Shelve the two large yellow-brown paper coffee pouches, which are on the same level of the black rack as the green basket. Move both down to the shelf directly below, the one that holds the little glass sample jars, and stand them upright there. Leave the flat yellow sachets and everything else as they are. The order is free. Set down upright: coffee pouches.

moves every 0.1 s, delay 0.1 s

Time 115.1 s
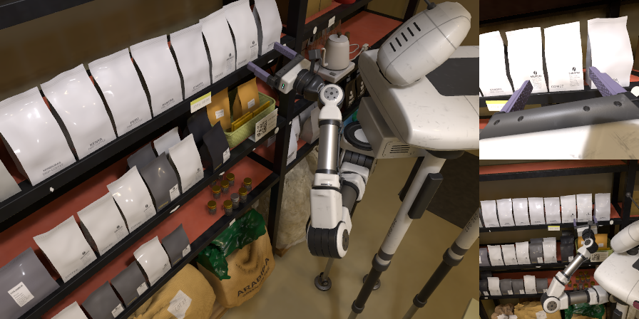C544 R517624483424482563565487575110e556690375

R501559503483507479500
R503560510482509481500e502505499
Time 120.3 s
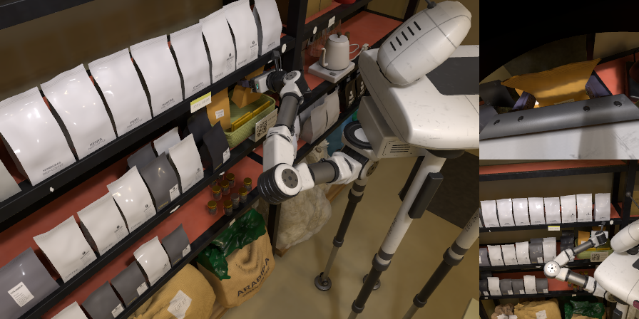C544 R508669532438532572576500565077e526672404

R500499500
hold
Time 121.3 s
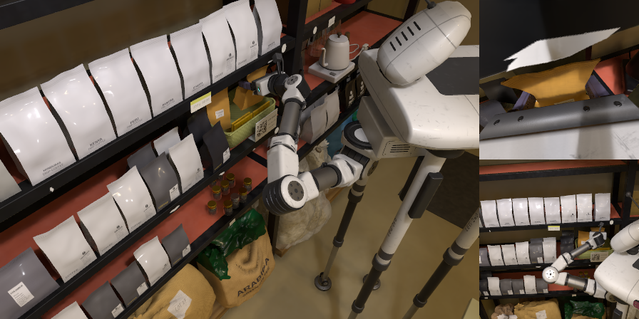C544 R510668525441531574578500562077e530676398

R508500450499507499500e539539459
R506502447498506498500
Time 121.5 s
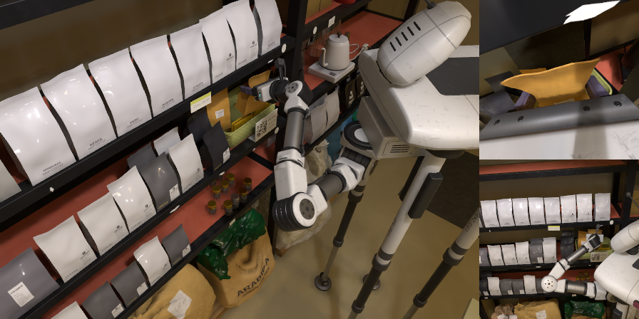C544 R512668515444533576581500559077e536682390

R505507446497506498500
R504513447497506498500
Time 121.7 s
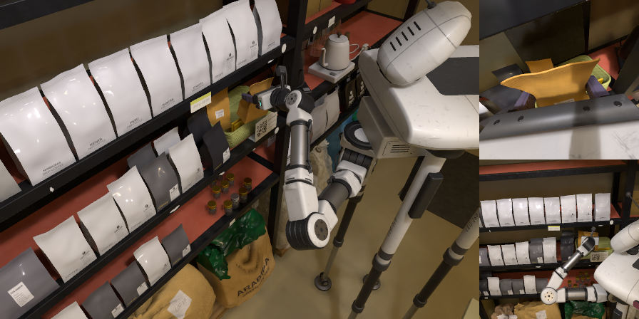C544 R513668504448534578583500555077e545692382

R501520452497505498500
R499527458497504497500
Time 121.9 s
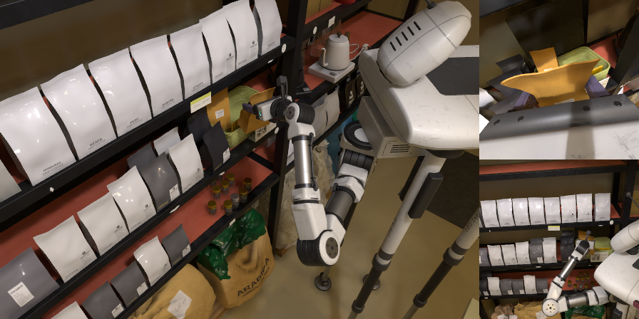C544 R514671493451536580585500552077e552703377

R496535463496502497500e530548496
R494542466496501498500e534548499
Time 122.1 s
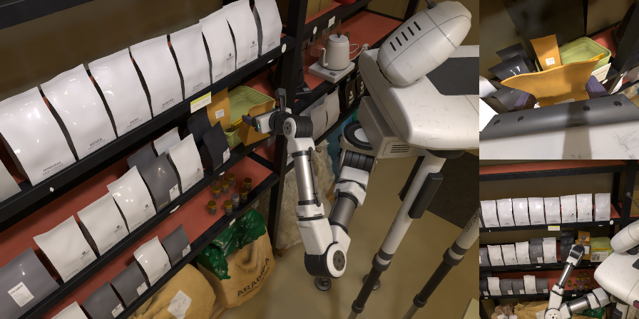C544 R514678484454539580587500550077e558715375

R492546468496500498500
R490548470496499498500
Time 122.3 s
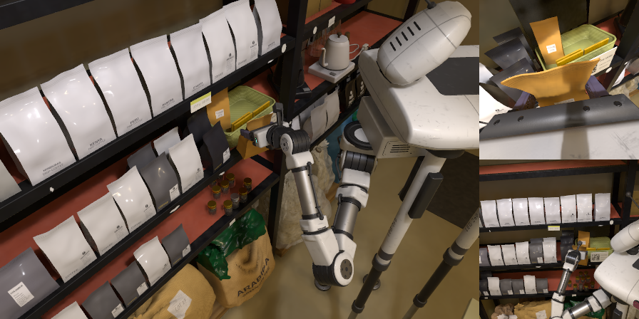C544 R512687477455541579587500550077e565725375

R486548474497497498500
R484549478498496498500e529542515
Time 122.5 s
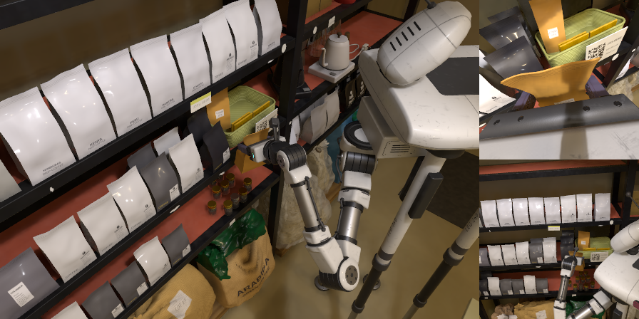C544 R509697471454544578586500551077e572736377

R481549481499494499500e528540518
R478549484499492500500e526540523
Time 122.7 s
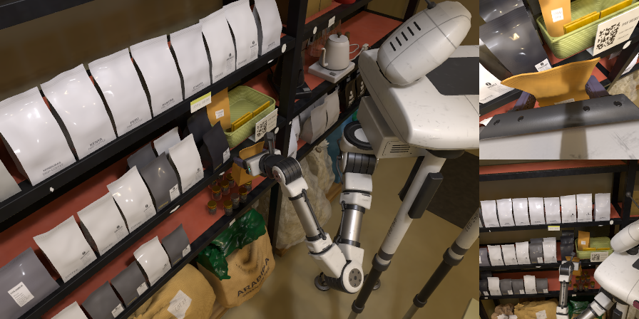C544 R506708467453545576585500553077e578745380

R475548487500492501500e522539528
R473548490501492501500e519536530
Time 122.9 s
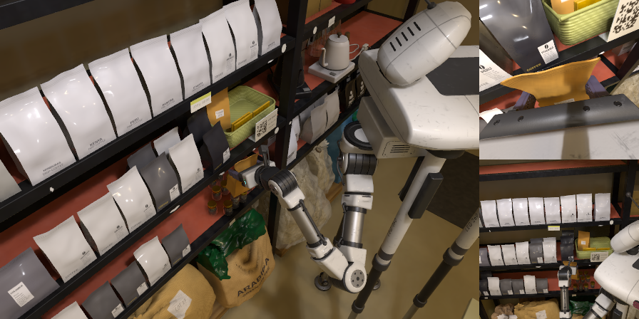C544 R501718464448544573581500558077e584754385

R471547493501492501500
R470545496501493501500
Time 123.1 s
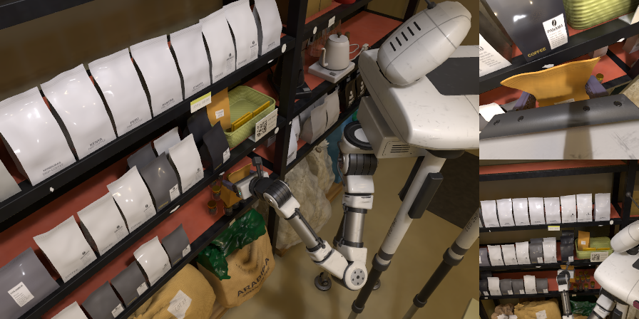C544 R495728462444543570578500563077e588762392

R468544498501494501500
R465543499501494501500
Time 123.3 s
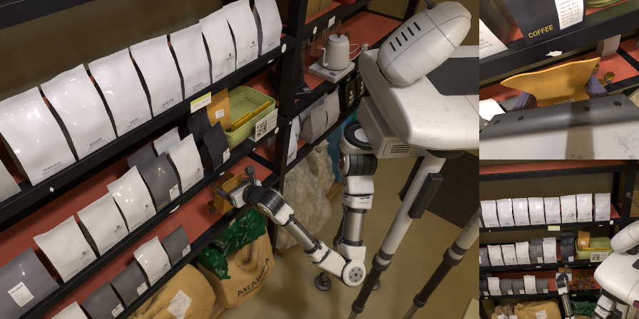C544 R488738461440542568575500566077e590769399

R462541502501494501500
R460537505500495500500
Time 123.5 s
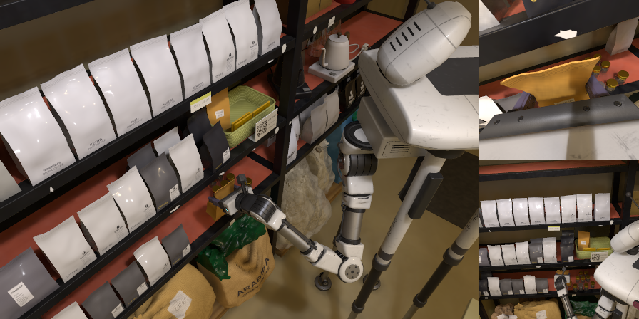C544 R480747461437541566572500569077e591773404

R457533508499496499500e477500505
R455529511498496498500e470494499
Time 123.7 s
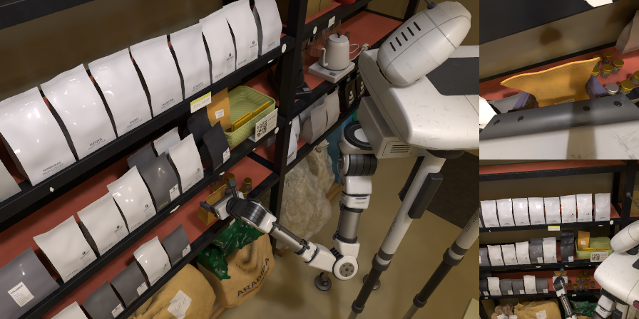C544 R472755462435541564570500571077e588775408

R455527516497496498500e465492499
R457527520497497497500
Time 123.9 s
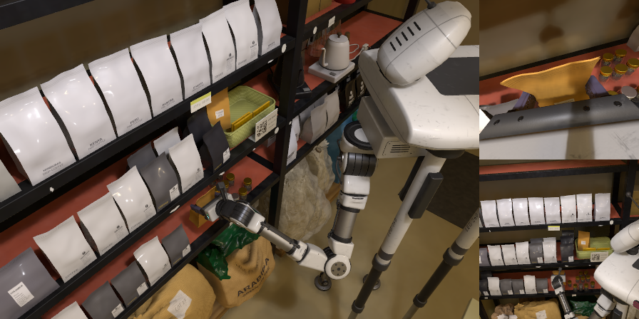C544 R462761465434543562568500573077e582774408

R460527524496498496500
R463526526496498496500
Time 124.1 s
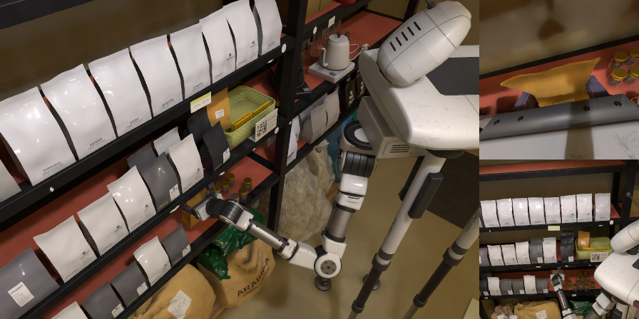C544 R453768470435546560567500574077e574772408

R469522524496499496500
R475519520495499495500
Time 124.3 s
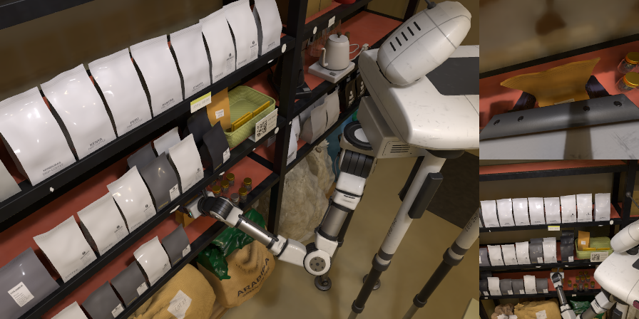C544 R446774475436551558567500575077e566770410

R482514514495499495500
R489512510496499496500
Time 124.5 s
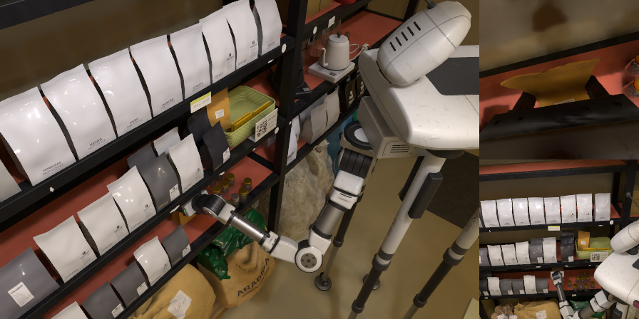C544 R441778479438555555567500575077e560768411

R493511504497499496500
R496511503497500496500
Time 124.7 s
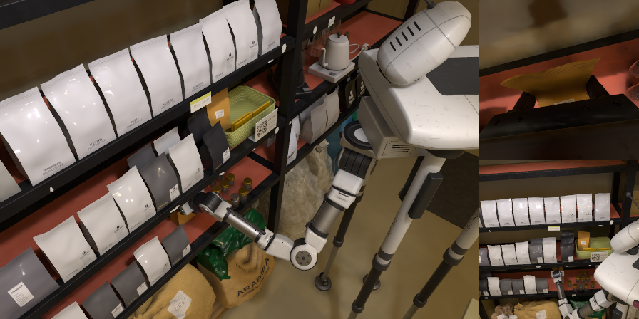C544 R439781481439559554566500575077e556767412

R498506501498500498500
R500503500
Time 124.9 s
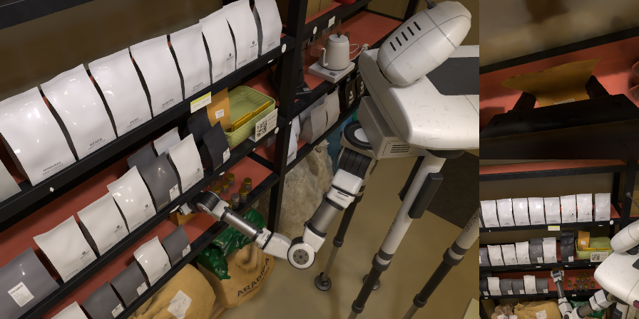C544 R439783482441561553566500575077e553766412

hold
hold
R500502500500500500533
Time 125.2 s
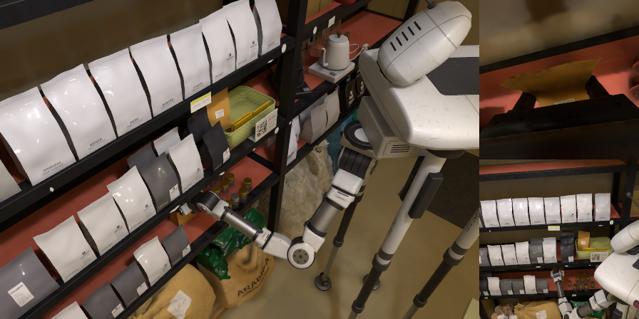C544 R439783481441561552566500575077e553766412

hold
hold
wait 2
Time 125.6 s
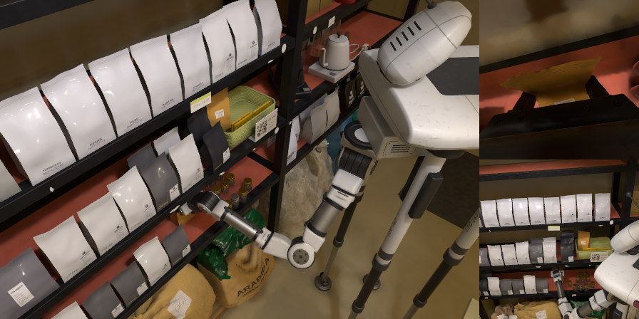C544 R439783481440561552566500575079e553766412

hold
hold
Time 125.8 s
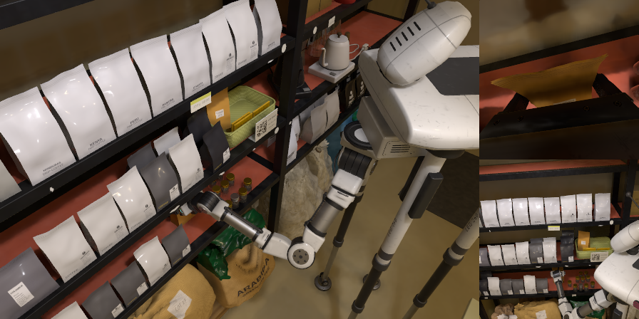C544 R439783481441561552566500575108e553766413

hold
hold
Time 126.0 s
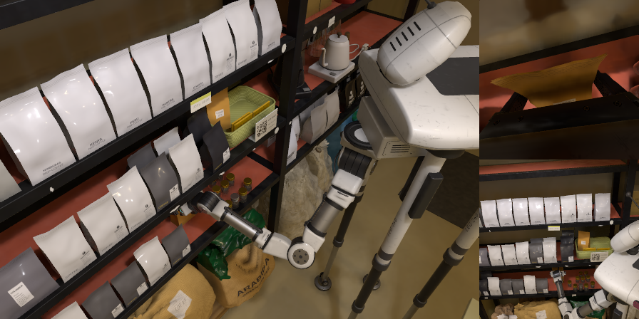C544 R439783481441561552566500575110e553766413

hold
hold
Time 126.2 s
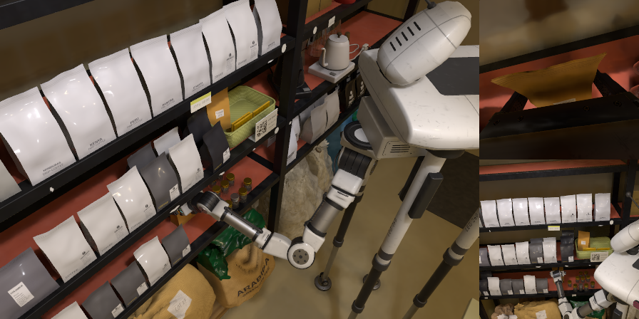C544 R439783481441561552566500575110e553766413

hold
R507497494e508501495
R515495487501500502500e518506492
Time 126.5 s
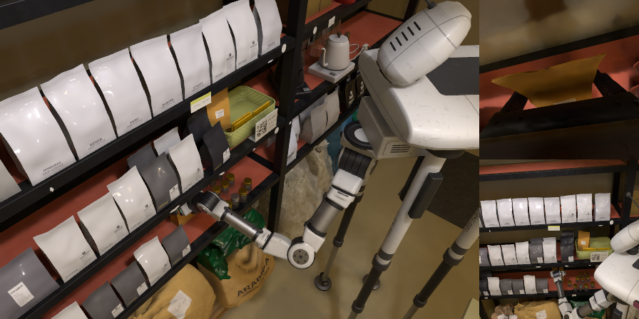C544 R439783481441561552566500575110e553766413

R522491481503500503500
R527487479503500503500
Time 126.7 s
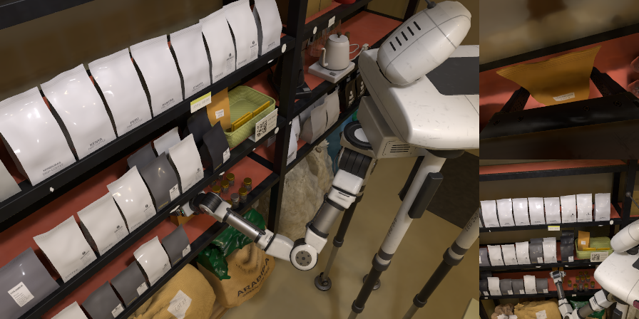C544 R442782479440560552566501575110e557767411

R532478478502500502500
R536470480
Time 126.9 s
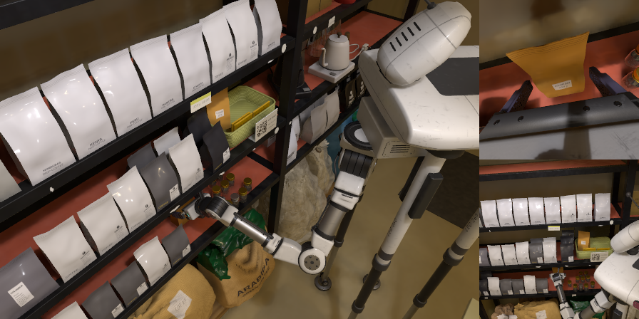C544 R447779474438558554566500575110e564770409

R539464484501501500500
R540463490500503500500e521497487
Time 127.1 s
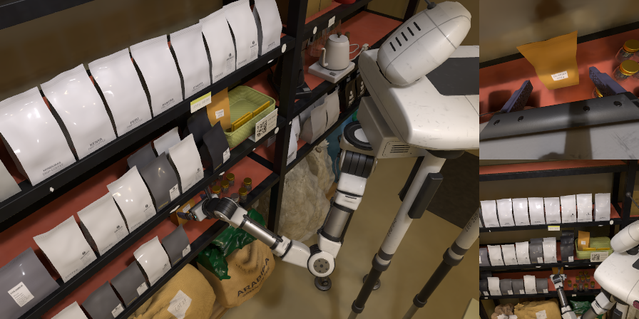C544 R455773470438557554566500575110e571771408

R541462495500505499500
R541461498500506499500
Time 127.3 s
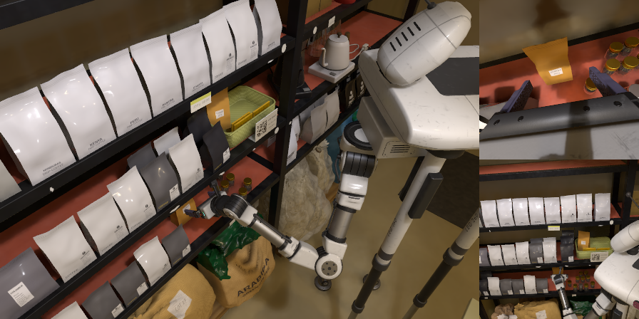C544 R463766467438556555567500574110e576771406

R542461500499506499500
R542461500498506498500
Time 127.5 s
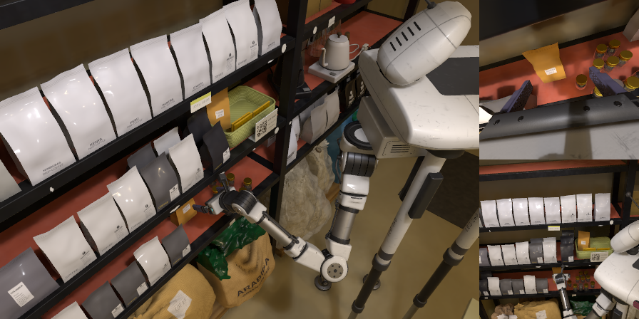C544 R472757467441557557570500572110e579770403

R542461500498507498500e502482479
R542461501498508498500e500479477
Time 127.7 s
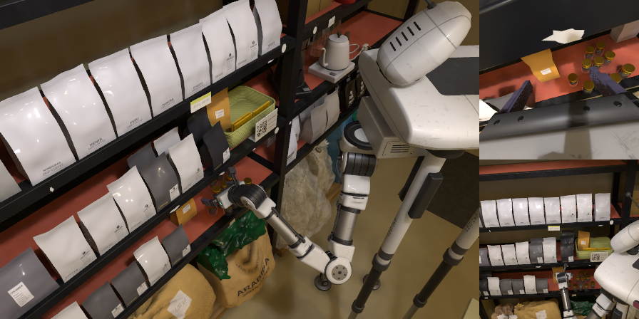C544 R480749467443558559572501569110e580768400

R540460505498509498500e493476477
R538458509499510498500e486472477
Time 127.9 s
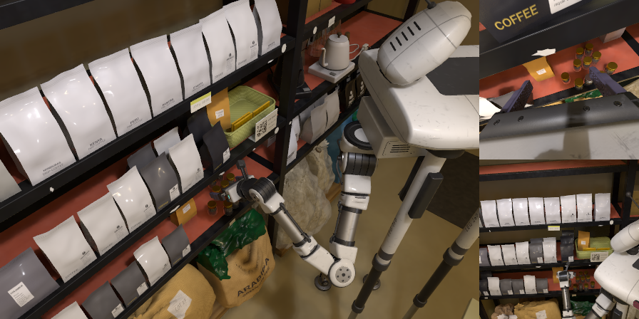C544 R489741467447559561576501565110e580763395

R534456514499512498500e478467477
R530454518499513499500e471463480
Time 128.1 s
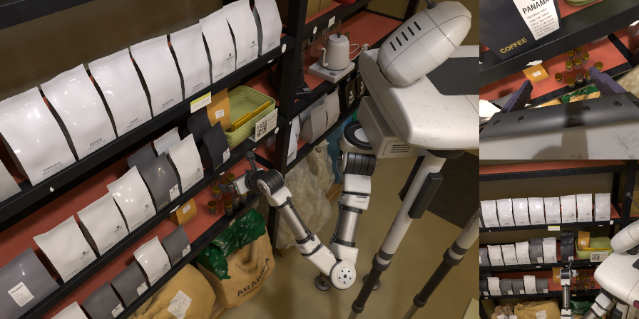C544 R497733468452561563580500560110e578758390

R526453523500513500500e466460483
R523454526500511500500
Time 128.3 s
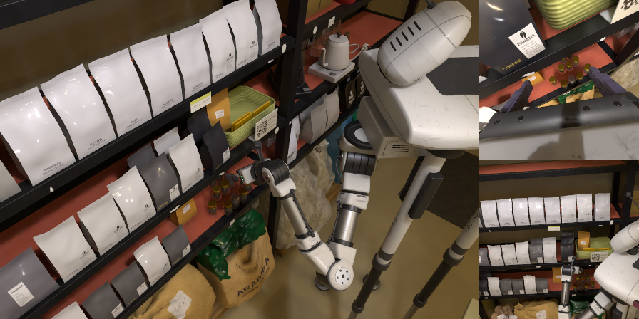C544 R504723472458562567585500553110e572750386

R519455530500508500500
R514457533
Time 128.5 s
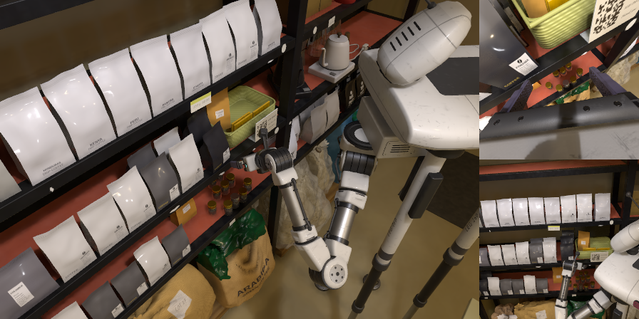C544 R509714477464562570589500546110e565741383

R506461535501500500500
R497466536502496500500e460452507
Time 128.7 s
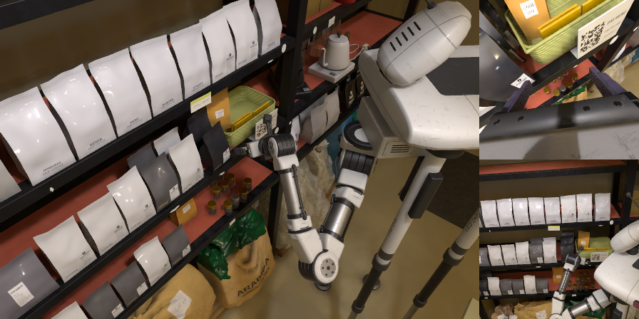C544 R512705484466562571590501543110e556731382

R488471541505493502500e462458513
R482476545507490504500e463466518
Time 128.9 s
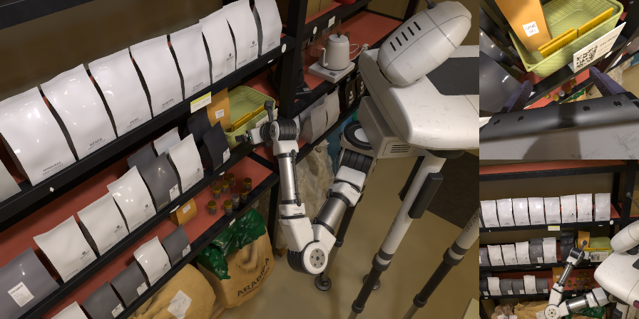C544 R512698491465562570589500545110e547721383

R479483546508489506500e465474523
R478490542508489506500
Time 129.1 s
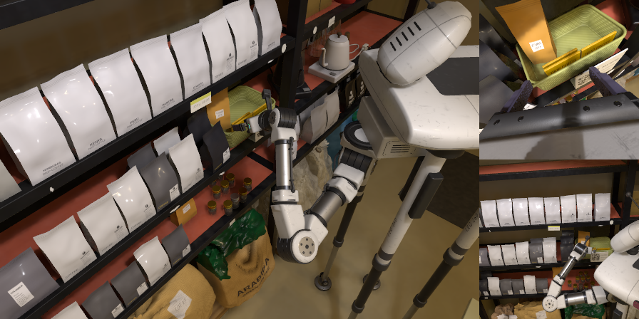C544 R508692500458558570586500551110e539713387

R479495532506491504500
R480498522504493503500
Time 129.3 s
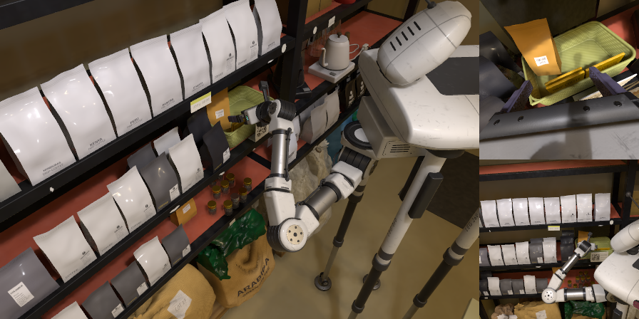C544 R504690509451552570582500558110e532709392

R487499511
hold
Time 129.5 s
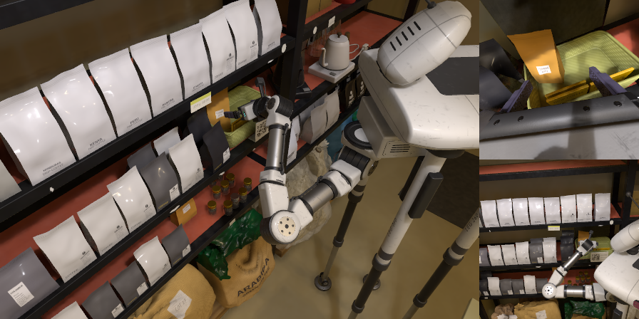C544 R499690514446549568579500562110e528707396

hold
hold
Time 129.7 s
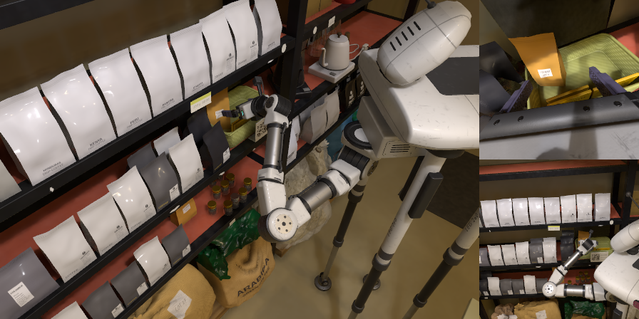C544 R498690515445549568578500563110e527707397

R491502502497499498500
R482503505495498495500
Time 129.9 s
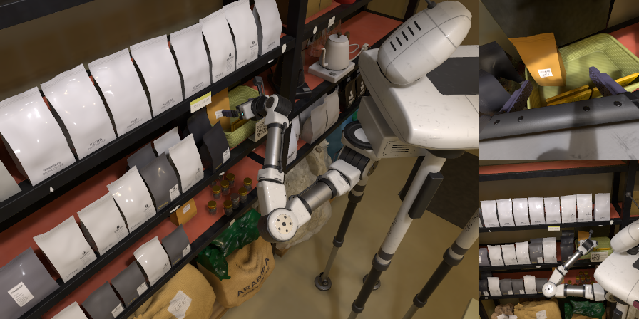C544 R498690515445548568578500563110e527707397

R474505508493498494500e488481513
R470506509493498494500e488481514
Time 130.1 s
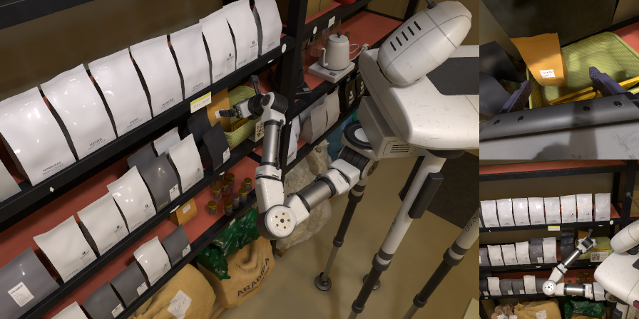C544 R495690516446553566577500564110e526704399

R472507508494499495500
R476507508
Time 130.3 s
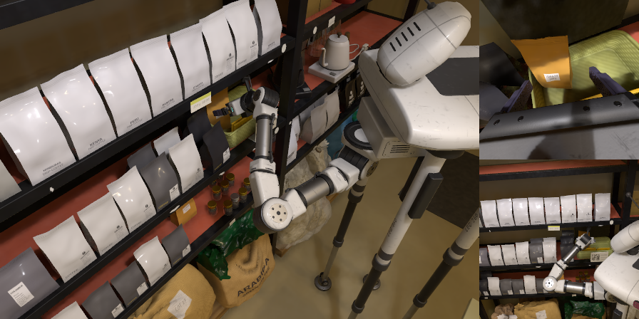C544 R489691518448558562576500565110e523700402

R481508512499500499500
R484508515
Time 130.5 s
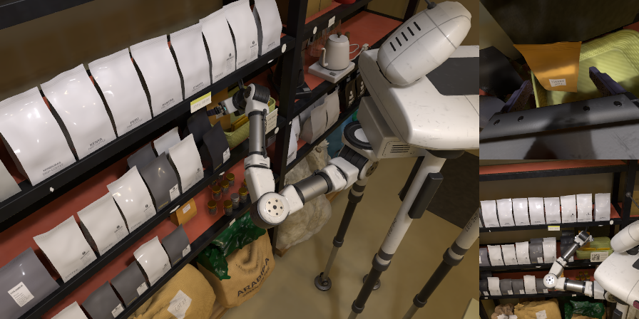C544 R483693520449561560576500565110e521699405

R487507516
R490506513
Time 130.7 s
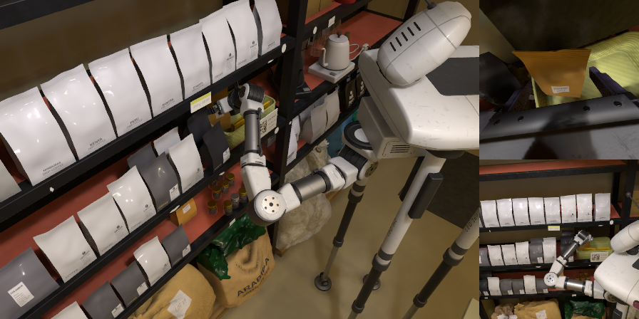C544 R480695523449562560576500565110e519700408

R494504507
hold
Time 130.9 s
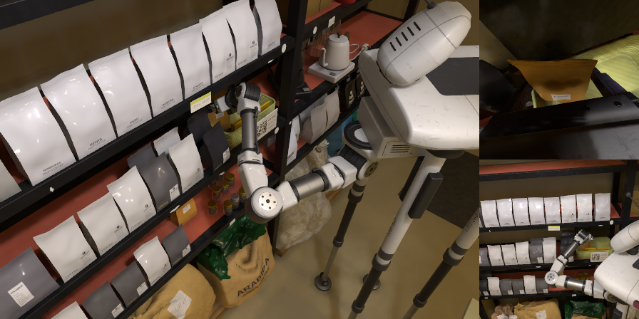C544 R478696526449562560576500565110e518700410

hold
hold
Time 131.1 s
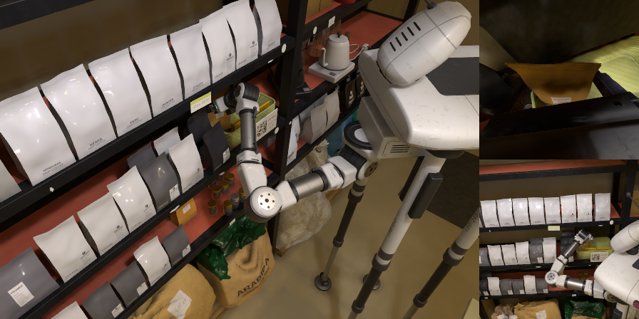C544 R477696527449561560576500565110e517701411

R499500501500500500461
R498500502
hold
